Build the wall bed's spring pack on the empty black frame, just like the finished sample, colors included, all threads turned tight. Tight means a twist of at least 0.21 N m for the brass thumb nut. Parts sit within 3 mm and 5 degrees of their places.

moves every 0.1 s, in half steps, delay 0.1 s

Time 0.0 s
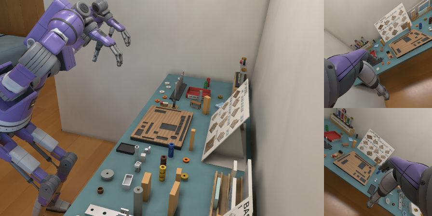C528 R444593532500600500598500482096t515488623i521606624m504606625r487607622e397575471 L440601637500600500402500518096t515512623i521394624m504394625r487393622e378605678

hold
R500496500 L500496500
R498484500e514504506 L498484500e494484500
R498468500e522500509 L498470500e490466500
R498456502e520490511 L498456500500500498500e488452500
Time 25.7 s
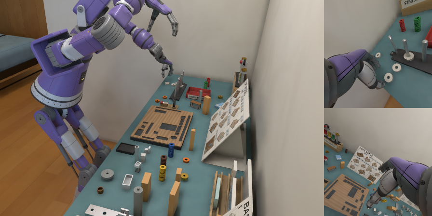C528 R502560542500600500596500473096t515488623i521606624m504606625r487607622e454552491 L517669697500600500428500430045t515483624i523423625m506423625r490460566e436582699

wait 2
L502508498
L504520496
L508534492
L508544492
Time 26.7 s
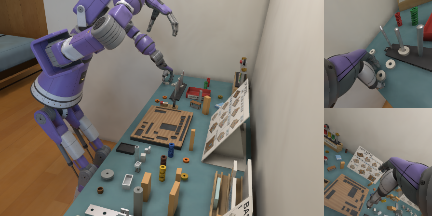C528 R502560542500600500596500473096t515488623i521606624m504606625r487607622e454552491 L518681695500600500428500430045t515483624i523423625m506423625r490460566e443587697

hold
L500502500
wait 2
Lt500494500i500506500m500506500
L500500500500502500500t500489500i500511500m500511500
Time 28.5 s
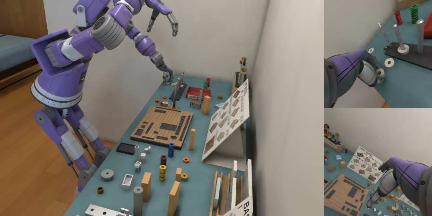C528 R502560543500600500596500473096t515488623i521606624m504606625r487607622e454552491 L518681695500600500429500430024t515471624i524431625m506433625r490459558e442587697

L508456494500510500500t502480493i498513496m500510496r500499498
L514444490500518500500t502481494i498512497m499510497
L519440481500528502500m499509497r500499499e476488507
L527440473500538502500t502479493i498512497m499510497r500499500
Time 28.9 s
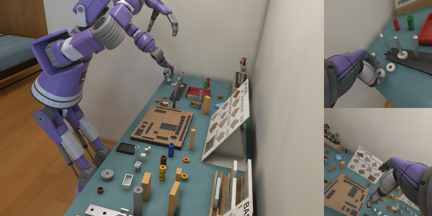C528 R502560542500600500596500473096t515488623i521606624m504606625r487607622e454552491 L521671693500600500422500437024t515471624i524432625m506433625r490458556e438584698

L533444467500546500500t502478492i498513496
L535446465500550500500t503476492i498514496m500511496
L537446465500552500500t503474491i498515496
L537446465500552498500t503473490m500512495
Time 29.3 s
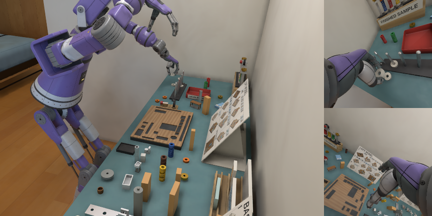C528 R502560542500600500596500473096t515488623i521606624m504606625r487607622e454553491 L527659687500600500406500466024t515471624i524432625m506433625r490457556e437583698

L539444463500554498500
L537448463500552500500t503475490
L537452465500550500500t502475492m500511496
L529474471500542500500t502476492
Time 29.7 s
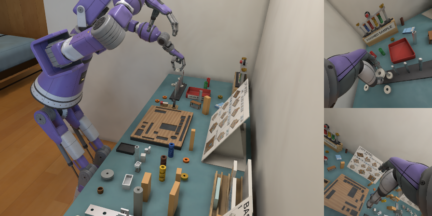C528 R502560542500600500596500473096t515488623i521606624m504606625r487607622e454553491 L535648679500600500400500503024t516471624i524431625m506434625r490457556e441584697

L523492477500536500500
L516512486500524500500t502478492i498513496m500509496
L510522492500514500500t502480493i498512497m500508497
L504526496t502481494
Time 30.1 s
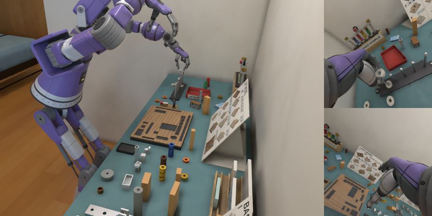C528 R502560542500600500596500473096t515488623i521606624m504606625r487607622e454553491 L540647675500600500403500525024t515471624i524432625m506434625r490457556e446586696

L502520498t502480494
L500512500t502478493i498513496m500509497
hold
hold
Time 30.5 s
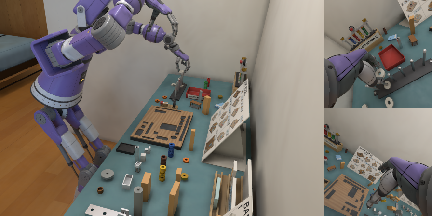C528 R502560542500600500596500473096t515488623i521606624m504606625r487607622e454553491 L540650674500600500404500527024t515472624i523432625m506434625r490457556e446587696

hold
hold
Lt502477492
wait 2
L498504496
L496508490
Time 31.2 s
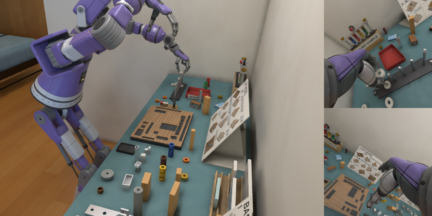C528 R502560543500600500596500473096t515488623i521606624m504606625r487607622e454553491 L540651674500600500404500527024t515472624i523432625m506433625r490457556e446587696

L493514484
L491518480
L493522482
L496524490
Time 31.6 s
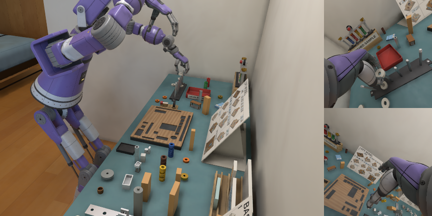C528 R502560542500600500596500473096t515488623i521606624m504606625r487607622e454553491 L539654671500600500404500527024t515472624i523432625m506433625r490457556e446587696

L498532496
L500540498
L500552500
L500564500
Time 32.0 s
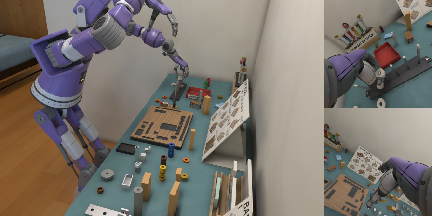C528 R502560542500600500596500473096t515488623i521606624m504606625r487607622e454553491 L538664670500600500404500527024t515472624i523432625m506433625r490457556e448589695

L500566500
L500564500
L500554500
L500542502
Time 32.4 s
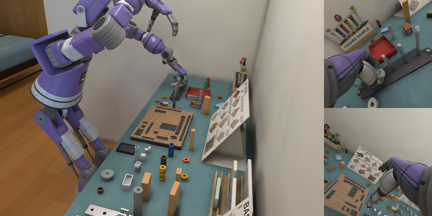C528 R502560543500600500596500473096t515488623i521606624m504606625r487607622e454553491 L539676670500600500404500527024t515472624i523432625m506433625r490457556e452594693

L498526502
L500512500
hold
L500502500
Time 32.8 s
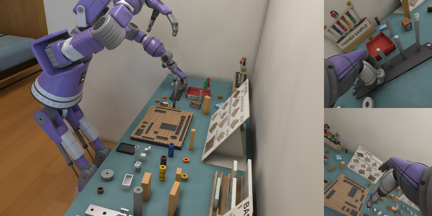C528 R502560542500600500596500473096t515488623i521606624m504606625r487607622e454553491 L539679670500600500404500527024t515472624i523432625m506433625r490457556e453595693

Lt502477492i498514496m500510496
hold
Lt501482494i499511497m500508497
L500502500500502500500t500494498i500504499m500503499
L500502500500504500500t500501500i500499500m500499500
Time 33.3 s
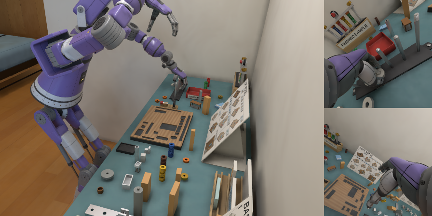C528 R502560542500600500596500473096t515488623i521606624m504606625r487607622e454553491 L539679670500600500404500527025t515472624i523432625m506434625r490457556e453595693

Lt500501500i500498500m500498500
Lt500501500i500498500m500498500
Lt500502500i500497500m500497500
L500500500500498500500t500503500i500497500m500497500
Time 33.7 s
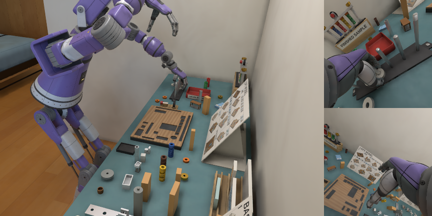C528 R502560542500600500596500473096t515488623i521606624m504606625r487607622e454553491 L539679670500600500404500528029t515474624i523430625m506431625r490457556e453595693

L500490500t500508500i500492500m500494500r500502504
L500478500500498500500t500508500i500492500r500501505
L500458500t500505500i500496500r500501505
L500438500i500502500r500501506
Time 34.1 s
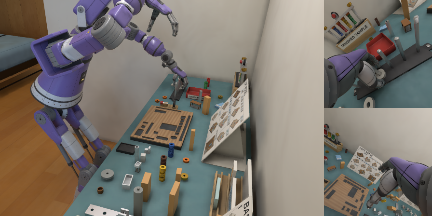C528 R502560543500600500596500473096t515488623i521606624m504606625r487607622e454553491 L538676670500600500404500527043t515481624i523422625m506425625r490458560e451593694

L502418500
L500408500r500501504
L500416500
L500428500
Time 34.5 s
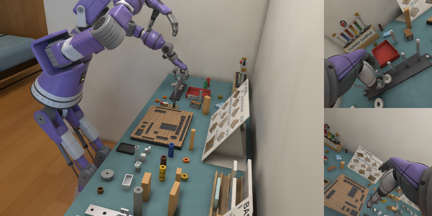C528 R502560542500600500596500473096t515488623i521606624m504606625r487607622e454553491 L538658670500600500404500527042t515482624i523425625m506425625r490460566e447588696

L500448500
L500468500
L500486500
hold
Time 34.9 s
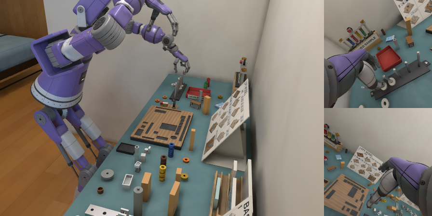C528 R502560542500600500596500473096t515488623i521606624m504606625r487607622e454553491 L538650670500600500404500527042t515482624i523425625m506425625r490460566e445586696

hold
hold
B504502500
B514509500
L504502500 B527517499
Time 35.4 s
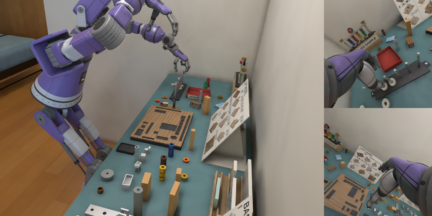C528 R502559543500600500596500473096t515488623i521606624m504606625r487607622e456553491 L539649670500600500404500527042t515482624i523425625m506425625r490460566e448586697

B537524499
B539525499
B534521499
B521513499
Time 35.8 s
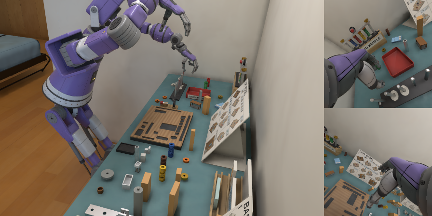C528 R521560548500600500596500473096t515488623i521606624m504606625r487607622e473553496 L557650675500600500404500527042t515482624i523425625m506425625r490460566e465586702

hold
hold
hold
hold
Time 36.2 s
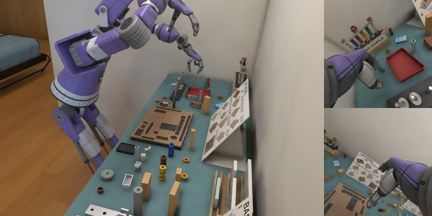C528 R523559549500600500596500473096t515488623i521606624m504606625r487607622e475552497 L560649676500600500404500528042t515482624i523425625m506425625r490460566e467586703

hold
hold
hold
hold
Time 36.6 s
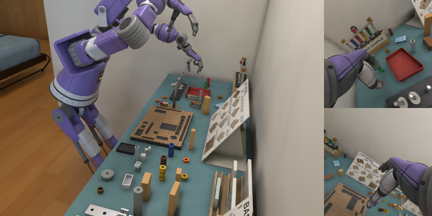C528 R523560549500600500596500473096t515488623i521606624m504606625r487607622e475553497 L561650676500600500404500528042t515482624i523425625m506425625r490460566e467586702

hold
hold
L498494500500502500500
L492488502500504500500
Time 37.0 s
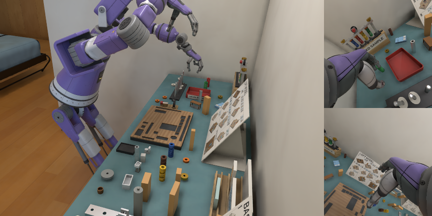C528 R523560549500600500596500473096t515488623i521606624m504606625r487607622e475553497 L561650676500600500404500528042t515482624i523425625m506425625r490460566e467586703

L480486509500512500500
L466490513500522500500
L447498520500534500500
L431506526500542500500
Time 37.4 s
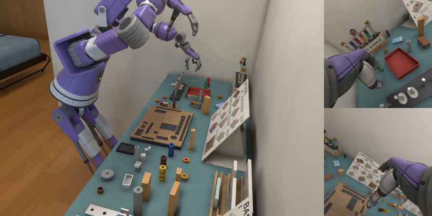C528 R523560549500600500596500473096t515488623i521606624m504606625r487607622e475553497 L555647678500600501408500539042t515482624i523425625m506425625r490460566e462582704

L421514531500550500500
L417520533498554502500
L417524533498554502500
L423524530500556502500
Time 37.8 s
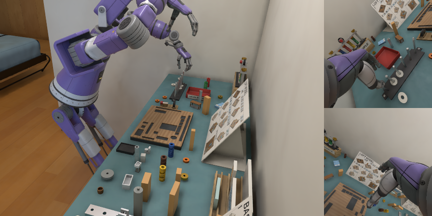C528 R523560549500600500596500473096t515488623i521606624m504606625r487607622e475553497 L539650684500600501428500569042t515482624i523425625m506425625r490460566e453579706

L439524524500556500500
L459524519498556502500
L482526511498556502500
L500526506500556502500
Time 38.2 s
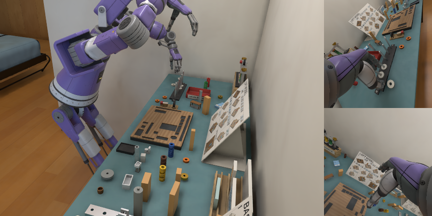C528 R523560549500600500596500473096t515488623i521606624m504606625r487607622e475553497 L527655689501600500461500592042t515482624i523425625m506425625r490460566e454581706

L512524504502556502500
L516524501502556502500
L518528501500552500500
L516530501500548500500
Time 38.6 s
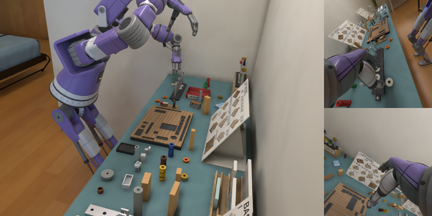C528 R523560549500600500596500473096t515488623i521606624m504606625r487607622e475553497 L530661689500600500505500600042t515482624i523425625m506425625r490460566e468588702

L514532502502538500500
L510530500502528502500
L506526500502516500500
L502520500
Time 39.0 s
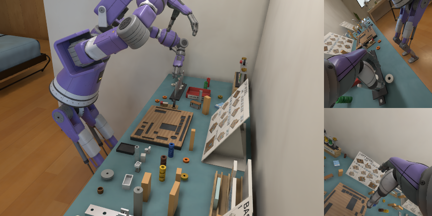C528 R523560549500600500596500473096t515488623i521606624m504606625r487607622e475553497 L532667689500600500525500597042t515482624i523425625m506425625r490460566e477593698

L500510500500502500500
hold
hold
L500500500
